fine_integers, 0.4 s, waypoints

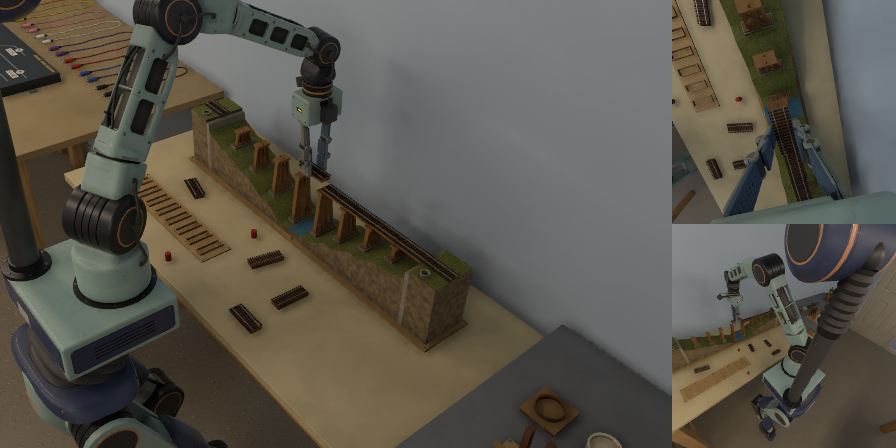R 552 62 193, 0 -1 -100, 100 0 0, 30. Base. Camera -370 -1013 1112, 54 58 -61, 76 -65 6
55200,6201,19341,22106,22215,-41,3030,0,0,0

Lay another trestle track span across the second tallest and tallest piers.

55068,6302,18581,22131,22177,-26,0,-7,7,0
